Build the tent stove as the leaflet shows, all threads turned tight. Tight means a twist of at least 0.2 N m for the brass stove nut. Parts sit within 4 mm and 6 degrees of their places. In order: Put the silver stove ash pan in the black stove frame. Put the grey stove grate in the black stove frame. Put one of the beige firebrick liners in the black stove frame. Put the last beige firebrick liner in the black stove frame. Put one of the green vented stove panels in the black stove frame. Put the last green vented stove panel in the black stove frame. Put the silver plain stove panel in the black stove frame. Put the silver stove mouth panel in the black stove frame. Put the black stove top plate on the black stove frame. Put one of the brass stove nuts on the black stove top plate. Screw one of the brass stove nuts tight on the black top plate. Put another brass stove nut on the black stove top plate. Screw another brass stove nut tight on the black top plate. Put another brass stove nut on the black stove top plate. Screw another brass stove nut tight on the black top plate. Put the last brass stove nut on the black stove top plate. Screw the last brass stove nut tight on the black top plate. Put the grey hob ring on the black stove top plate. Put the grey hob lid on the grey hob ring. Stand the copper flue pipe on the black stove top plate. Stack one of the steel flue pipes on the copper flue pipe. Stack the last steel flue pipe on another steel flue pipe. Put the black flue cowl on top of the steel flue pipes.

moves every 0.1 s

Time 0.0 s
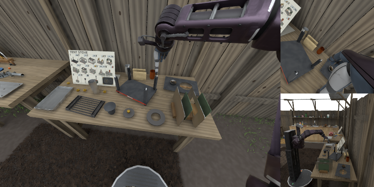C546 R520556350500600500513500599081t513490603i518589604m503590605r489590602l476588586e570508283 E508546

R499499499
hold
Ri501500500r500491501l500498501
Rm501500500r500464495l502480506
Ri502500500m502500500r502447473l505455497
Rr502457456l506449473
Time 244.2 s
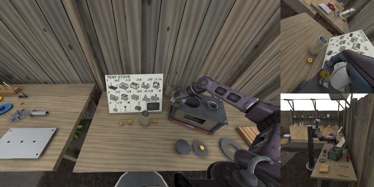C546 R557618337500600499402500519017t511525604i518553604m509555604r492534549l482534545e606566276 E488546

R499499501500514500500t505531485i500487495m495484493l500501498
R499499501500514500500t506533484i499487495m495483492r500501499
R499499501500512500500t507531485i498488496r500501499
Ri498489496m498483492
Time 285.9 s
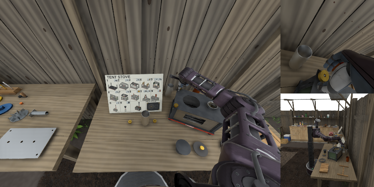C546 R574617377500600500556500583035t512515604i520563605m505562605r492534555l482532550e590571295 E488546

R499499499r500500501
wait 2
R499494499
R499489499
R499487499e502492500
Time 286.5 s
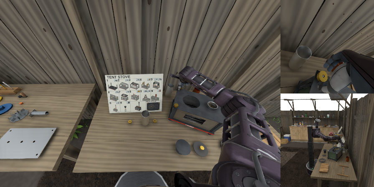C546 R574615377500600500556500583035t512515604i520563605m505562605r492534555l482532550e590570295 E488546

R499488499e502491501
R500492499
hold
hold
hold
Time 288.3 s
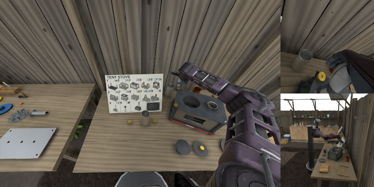C546 R570609375500600500554500584059t513505604i518576605m503578605r490577602l477573592e592565295 E488546

R444487472500490500500t500507500i500488500m500488500r500488500l500498499e500476504
R438492469499488500500t500506500i500495500m500493500r500495500l499501499e496475507
R437496469499487500500i500496500m500495500r500496500l499502498e491475511
R436498468500485500500t500509499i500496500m500498500l499499498
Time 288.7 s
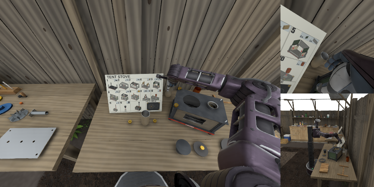C546 R548605364500600501541499591042t513513604i518567605m503567605r490567602l477569593e590555298 E488546

R435499467500484500500t500501500i500498500m500498500l500502498
R435500467499483500500t501510498i500494499m500497499l500499499
R436500468499483500500t500497500i500501500m500499500
R436499469500482500500l500498500e456440521
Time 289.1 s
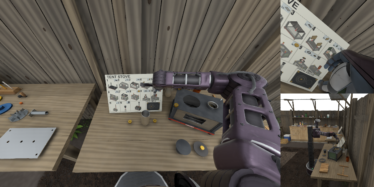C546 R520605350500600501517499599033t513518604i518563605m503564605r490565602l477568591e582551304 E488546

R436500468500482500500e452440520
R439501468500483500500i500501500e451458517
R438511467499483500500e450487517
R442520472500483500500e451500516
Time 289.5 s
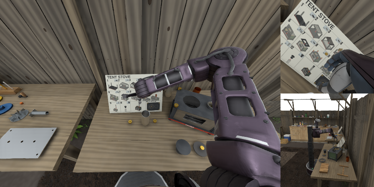C546 R500607340501600501497499600038t512514604i518565605m503565605r490565602l477567591e563536312 E488546

R448533475500483500500e455516515
R459547479500484500500e463533512
R471558485500486501500e476547509
R483565491500487501500
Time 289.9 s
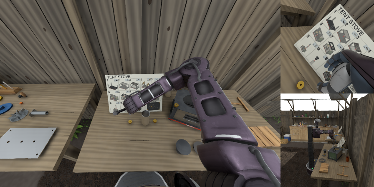C546 R483623332501600501475499597038t512514604i518565605m503565605r490565602l477567591e548546317 E488546

R492563495500489501500
R498556497500491500500e495542498
R500543499500494500500e497532497
R500529500500496500500e500523497
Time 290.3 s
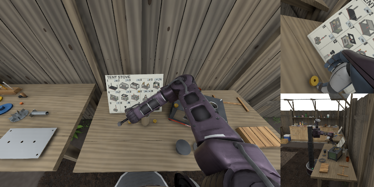C546 R481647330500600500463500593038t512514604i518565605m503565605r490565602l477567591e545563317 E488546

R500516500
hold
R500501499
R500500499501500500500
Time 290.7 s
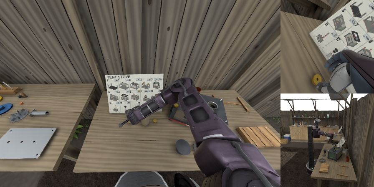C546 R481650330500600500462500592038t512514604i518565605m503565605r490565602l477567591e545566316 E488546

hold
hold
R500506500
R500514500
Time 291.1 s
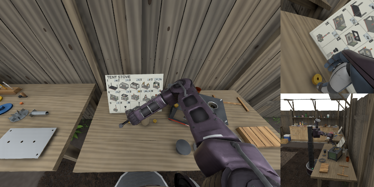C546 R481651331500600501462499592038t512514604i518565605m503565605r490565602l477567591e545567316 E488546

R500519499
R500519499
R499515499e503518495
R499511499e505517495
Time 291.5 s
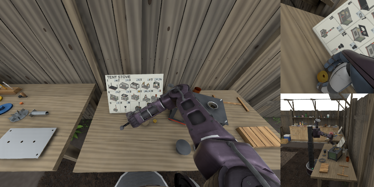C546 R481658331500600501462500592038t512514604i518565605m503565605r490565602l477567591e545573315 E488546

R500506499
R500503499
hold
hold
hold
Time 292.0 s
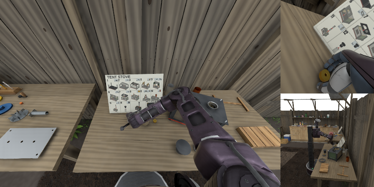C546 R481659331500600501462499592038t512514604i518565605m503565605r490565602l477567591e546576314 E488546

Rt500511500i500489500m500489500r500489500l500489500
Rt500504500i500498500m500499500r500494500l500494500
Rt500503500i500496500m500497500
Rt500503500i500495500m500495500r500496500l500496500
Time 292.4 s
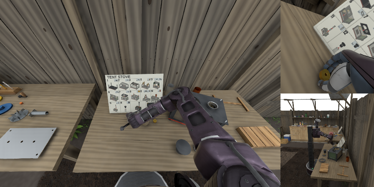C546 R481659331500600501462499592028t512519604i518560605m503561605r490558602l477561592e546576314 E488546

Rt500503500i500494500m500495500
Rt500503501i500495500m500495500
Rt500501500m500499500r500496500l500496500
Rt501506498i499496498m500498499r500495500l500495500
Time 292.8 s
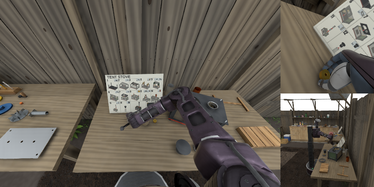C546 R481659331500600501462499592022t512521605i518555606m503555606r489554602l477556592e546576314 E488546

Rt501510497i499494498m500498499
hold
Rt501510498i500494499m500497499
Rt501510498
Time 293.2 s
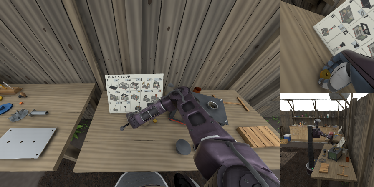C546 R481659331500600501462499592019t513523604i518555605m503555605r490550602l477552592e546576314 E488546

Rt501512497i500492498m500495499r500499500l500498500
Ri500491498r500498500
Rl500498500
R499498499t500511497i499492498
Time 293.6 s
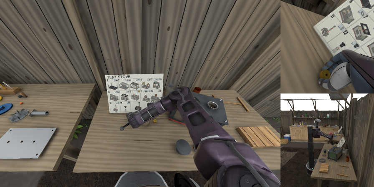C546 R481659331500600501462499592018t513523604i518554606m503554606r490548602l477549592e546576314 E488546

R499490499t500510498i499493498
R499481499t500508498i499494498
R500470500i500495498
R500461499499499500500t500507499i500496499m501497499e507471506
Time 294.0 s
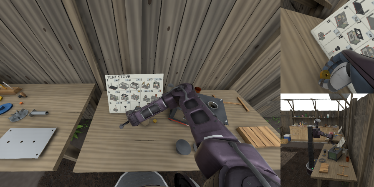C546 R481651331500600501461499592019t512523604i518553605m503554606r490548602l477549592e547572315 E488546

R500448499499498500500t500506499e511461506
R502438499500497500500t501507498e513451505
R509432498500496500500t501507498
R519433496500496500500t501506499i499497499m500498499
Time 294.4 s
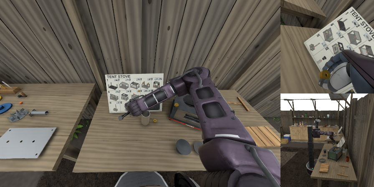C546 R484626330500600501458499591019t513522604i518554606m504554606r490548602l477549592e553554316 E488546

R533440494500496500500t500506499
R547452492500495499500t500507499i499496499m500497499e555462478
R559468490499495499500t500508498e566474468
R566480489499495500500
